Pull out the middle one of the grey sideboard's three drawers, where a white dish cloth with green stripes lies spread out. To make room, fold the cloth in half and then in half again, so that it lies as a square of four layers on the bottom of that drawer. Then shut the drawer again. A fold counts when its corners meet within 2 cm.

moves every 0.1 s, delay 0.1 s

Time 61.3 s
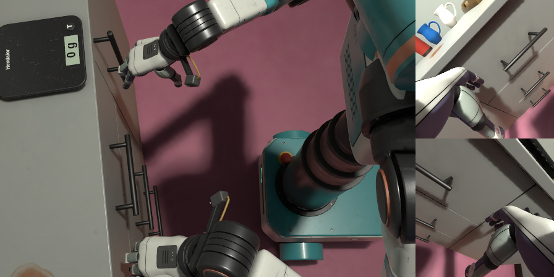C572 R469708352500600500400500500093t515490622i521603619m504605623r487605619l472601598e551688405 L480697261500600500600500500093t515510622i521397619m504395623r487394619l472398598e570681221

hold
Re494495509
R500499500e485487522
Re479481529
Re478478528
Re478477526
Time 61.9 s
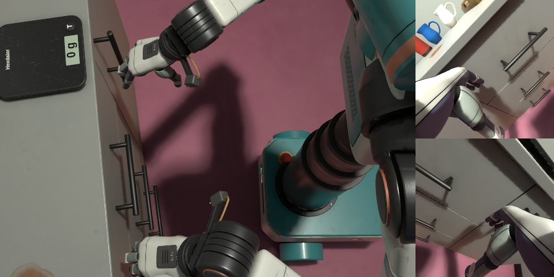C572 R469708352500600500400500500093t515490622i521603619m504605623r487605619l472601598e546684412 L480697261500600500600500500093t515510622i521397619m504395623r487394619l472398598e569681221

R500500500e478476523
Re478476521
R503509491497498502500t500504500i500497501m500496500r500496500l500498501e489487511 L505509506500502498500t500496500i500503501m500504500r500504500l500502501
R506524475493496505500t500507500i500494502m500493500r500493500l500495503e506505497 L511523515500504494500t500493500i500506502m500507500r500507500l500505503
R508534465491495507500t500510500i500491503m500490500r500490500l500493504e516516487 L515532521500506491500t500490500i500509503m500510500r500510500l500507504
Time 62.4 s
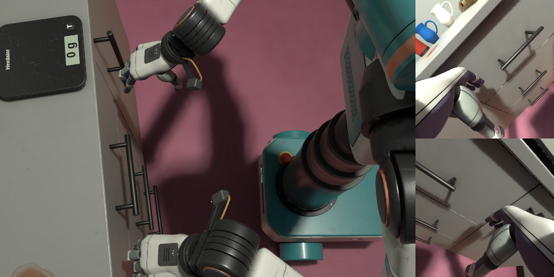C572 R469711349498600497400498498093t515493622i521602620m504603623r488603620l472600599e536673423 L481700263503600500600497498093t515507622i521398620m504397623r488397620l472400599e570681222

R508535463490495508500t500510500i500490503m500489500r500490500l500493503 L516534523500506491500t500490500i500510503m500511500r500510500l500507503
R506535463491495508500t500511500i500490502m500489500r500490500l501493503 L517534523499506491500t500489500i500510502m500511500r500510500l501507503
R503534464491495508500t500511500i500489501m500489500r500490500l501493503 L517534523499506491500t500489500i500511501m500511500r500511500l501507503
R500533464492495507500t500510500i500489501m500489500r500489500l500494502 L517534523500506491500t500490500i500511501m500511500r500511500l500506502
R498532465493495506500t500507500i500489500m500489500r500489500l500493502 L517534522500506492500t500493500i500505500m500505500r500504500l500507502
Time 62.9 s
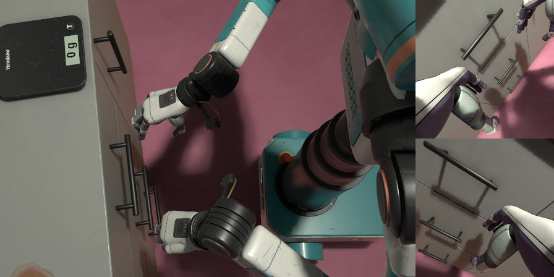C572 R471730328485597480402483490061t515509622i521585623m504586623r488587620l472589604e544682414 L491719275520598497597480487061t515491622i521415623m504414623r488414620l472411604e572684227

R496531466493496506500t500506500i500496500m500495500r500494500l500492502e504515473 L513525516500505494500t500499500i499500500m500500499r500504500l500504501
R493529467493497506500t500505500i500499500m500495500r500496500l500493502e502514471 L506510508t500494499i500506499m500503499l500504501
R491528468494497505500t500506500i500497500r500497500l500494501 Lt500504500i500501500m500502500r500501500l500497499
R491528468495497504500t500500499i500495499 Lt500502500i500501500r500501500l500499500
R490528469495498504500t501515496i499486498m500493498 Lt499500500i500499500l501500500
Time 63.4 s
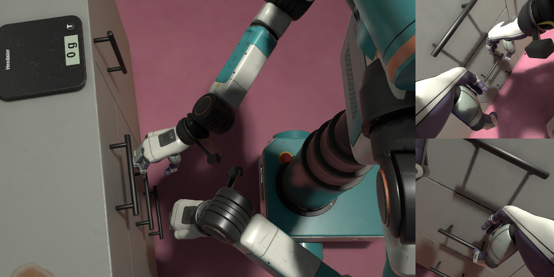C572 R467747309477592468405472486042t515519622i521577623m504576623r488577620l472578607e546690398 L496727281527596496594473481051t515487622i521420623m504420622r488419620l472415605e573686231

R489527469495498505500t500498500i500499500m500499500 L500500499t501485498i500508500m500504500l500503501
R492526477496498504500t500499501m500501500e499507467 Lt500499500i501500500m500501500l500499500
R497524490l501498501e498503480 Lt500502500i500498500m500499500l500502500
R499522499e502503484
R500521500i500501500l501500500e506503482
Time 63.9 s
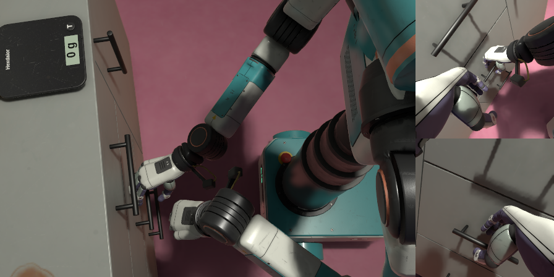C572 R463761298474588461407466485039t515520622i521574623m504575623r488576620l473576607e546695380 L496728281527596496594473481048t515484622i521421623m504420623r488419620l472417606e573686231

R503519501l500502500e508503484 Ll500502501
R507515502e510502489
R513509503e513502496
R519503504e517501503 Ll500499500
R530502506e525501509
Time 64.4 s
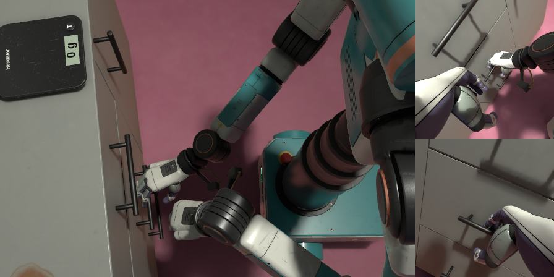C572 R467769298473588461408465485041t515520622i521579623m504575623r488576620l473581607e550696373 L496728281527596496594473481050t515485622i521420623m504420623r488419620l472420607e573686231

R540502507i500495500l499495501
R547501508i500494500l499494501
R550501509i500494500l499494501
R549501509l499495501e544495508
R546501508i500495500l499495501
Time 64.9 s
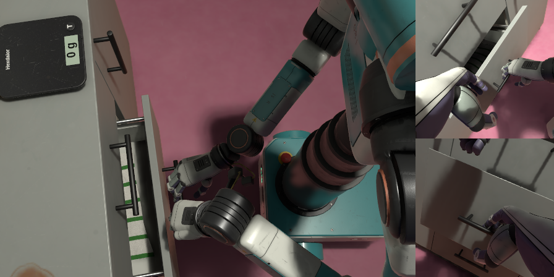C572 R488769302473588461408465484040t515520622i521576623m504575623r488576620l473578607e567696379 L496728281527596496594473481050t515485622i521420623m504420623r488419620l472418606e573686231

R537501507
R527501505
R516501503i499498499
R507500501i500501500l499499500
Ri500503500
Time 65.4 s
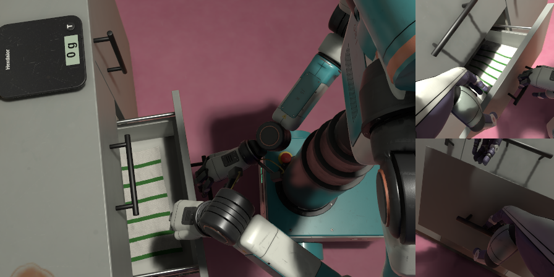C572 R503769304473588461407465485038t515520622i521572623m504575623r488576620l472575608e581693382 L496728281527596496594473481050t515485622i521420623m504420623r488419620l472418606e573686231

Rl500501500
Lt500501500
R499489501 Lt500497500i500504500m500504500r500504500l500504501
R496473502e507496511 Lt500496500i500505500m500505500r500505500
R494462510500500498500l500501500e499494527
R494461522501500496500e488491543
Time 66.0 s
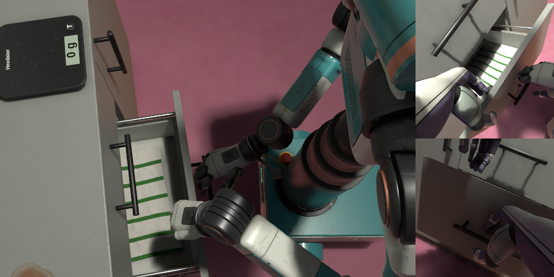C572 R502762305474588461407466485039t515520622i521575623m504575623r488576620l472576607e583692384 L496727281527596496594473481043t515482622i521424623m504424623r488423620l472422607e573686231

R493462531502500494500 Lt500498500
R492463536503500493500m500502500 Lt500496500i500504500m500501500
R492464538503500493500 Lt500502500i501500500
R493464539502500493500m500503501 Lt500500501i500499500
R491466538502501493500 Lt500501500
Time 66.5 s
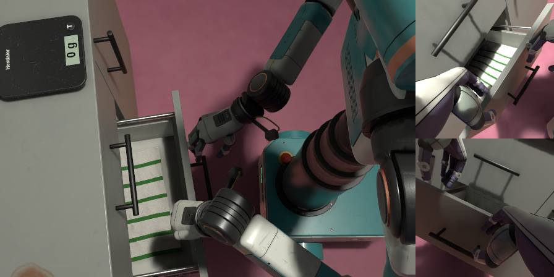C572 R500742323484592465404478484039t515520622i521575623m504575623r488576620l472577607e575685410 L496728281527596496594473481040t515481622i521426623m504425623r488424620l472422607e573686231

R487469536502501494500e474473540 Lt500499500m500499500
R478476532501500496500m500499500e471476533
R470485527501500498500
R467494520
R469503516
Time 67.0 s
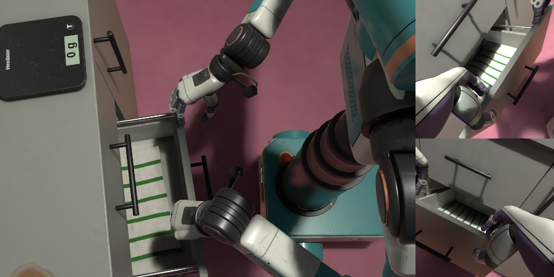C572 R489729341492594468402486484040t515520622i521575623m504575623r488576620l472577607e561672429 L496728281527596496594473481040t515480622i521425623m504425623r488424620l472422607e573686231

R479512511
R492520505500500500500
R502522501
R508519501
R515512502
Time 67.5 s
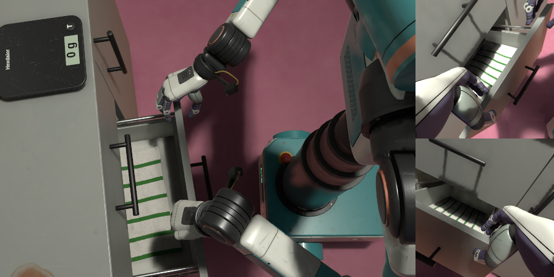C572 R483738345492594467402486484040t515520622i521575623m504575623r488576620l472577607e557672428 L496728281527596496594473481040t515480622i521425623m504425623r488424620l472422607e573686231

R523505504
R532501506e522491508
R542501507
R546501508i500498500
R548501508l500496501
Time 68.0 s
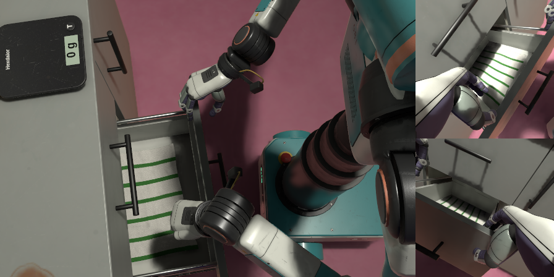C572 R498740347492594468402486484040t515520622i521576623m504575623r488576620l473579607e568670430 L496728281527596496594473481040t515480622i521425623m504425623r488424620l472422607e573686231

R547501508i500498500
R545501507i500498500
R539500506i500498500e529484502
R531500505l499497500
R518491503
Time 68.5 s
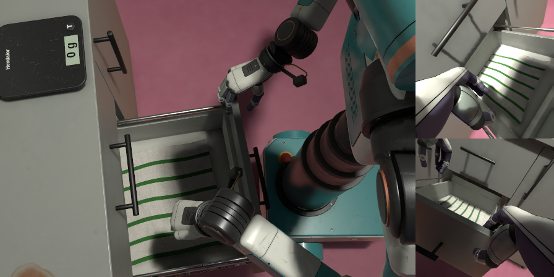C572 R521740351492594468402486484039t515520622i521574623m504575623r488576620l473577607e587662432 L496727281527596496594473481040t515480622i521425623m504425623r488424620l472422607e573686231

R505475501i500501500
R490468496501499499500l500501500
R477472490504497498500l500502500
R466482484506495496500
R458492479508493494500
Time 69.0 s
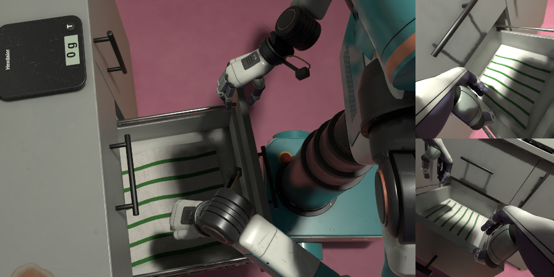C572 R517728349495596471402489481040t515520622i521575623m504575623r488576620l472577607e583658437 L495728281527596496594473481040t515480622i521425623m504425623r488424620l472422607e572686231

R455497475510491494500
R454499475510491494500 L500499500
R452499475510492494500e440528469 L499500501
R451499476510492494500 L499500501
R451498476510492494500 L499499501
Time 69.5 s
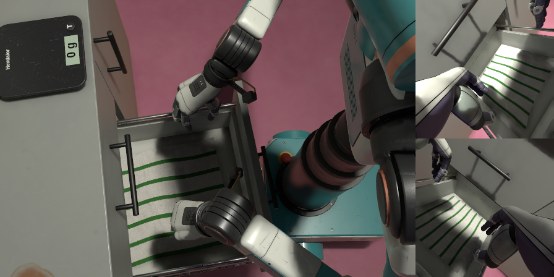C572 R492727336509599490406505465040t515520622i521575623m504575623r488576620l472577607e553675425 L496728281527596496594473481040t515480622i521425623m504425623r488424620l472422607e573686231

R452498475509492494500 L500497500499499501500
R464498480507494495500
R485499490503497498500 L501499499500500501500
R497499498 L501499500
hold
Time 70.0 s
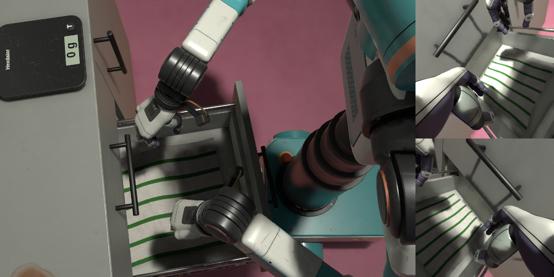C572 R475727328518598503411518457040t515520622i521575623m504575623r488576620l472577607e529680409 L496727281525597495595474482040t515480622i521425623m504425623r488424620l472422607e573686231

hold
hold
hold
R501500501
hold
R501499501
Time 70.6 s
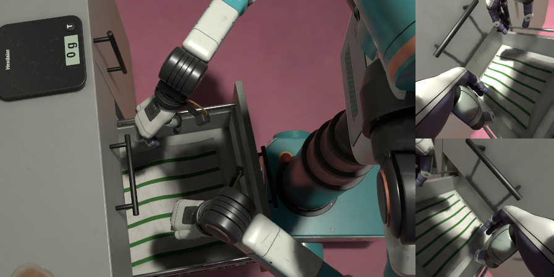C572 R475727328518598503411517457040t515520622i521575623m504575623r488576620l472577607e530680409 L496727281525597495595474482040t515480622i521425623m504425623r488424620l472422607e573686231

hold
hold
R499519501500502502500t500499500i500501500m500501500r500501500l500502500 L496518498500495503500t500502500i500498500m500498500r500498500l500498500
R496538502500504504500t500495500i500505500m500505500r500504500l500505499 L491537496500490506500t500505500i500495500m500495500r500495500l500495499
R496545503500505505500 L490545495500489507500m500496500l500496499
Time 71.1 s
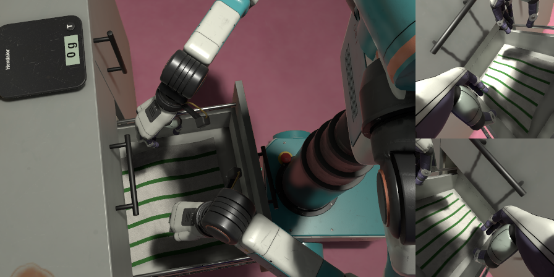C572 R475732328516599503410516459041t515519622i521576623m504576623r488577620l472578607e531681409 L494732280523597497596477487042t515481622i521424623m504423623r488423620l472421607e574686232

R496544503500506505500r500503500 L489545495499489507500t500503500
R497544503499506505500e513510490 L490545496499489507500
R497544503499506505500e512509489 L490544496500489508500
R497544504500505505500 L490544496500489508500
R497544503500505505500 L490545496499488507500
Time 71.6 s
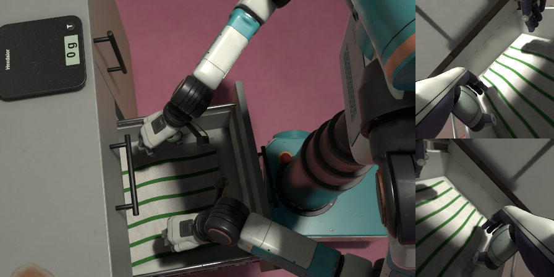C572 R472757330508600501405508469049t515515622i521580623m504580623r488580620l472582606e538686403 L487757278511599500599489507049t515485622i521420623m504420623r488419620l472418606e580690243

R496544502500506505500 L490545495499488507500e495509529
R496543502500505505500 L490543496500489507500e489507518
R497535501500503504500 L494535497500494505500e487505510
R500526500 L499527500500498502500e488503503
R501518500 L501519501e490501499
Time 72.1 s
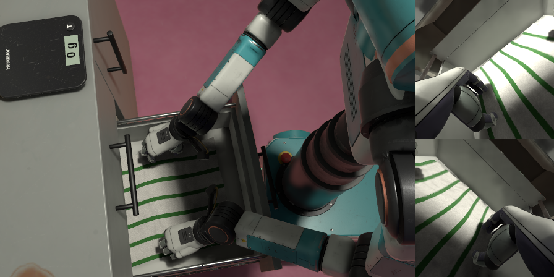C572 R470779331500600500403500477049t515515622i521580623m504580623r488580620l472582606e543692392 L482779277501600500597499523049t515485622i521420623m504420623r488419620l472418606e576694254

R500512500 L500513499e492501498
R499507500 L500507500e495501499
R501504500 L501505500
R500503501 L500503500
R499504501 L499503500
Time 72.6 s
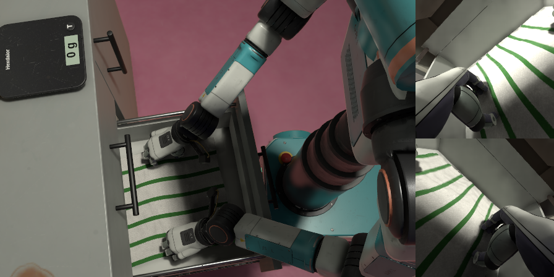C572 R470784331500600500403500476049t515515622i521580623m504580623r488580620l472582606e543693387 L483784276500600500597500524050t515485622i521420623m504420623r488419620l472418606e573694254

L499504500
Rm500501500
hold
Lt502499500m500499501
Rt500503500i500499500m500498500r500498500l500498500 L501503500t502497500i500502500m500501501r500502500l500497499
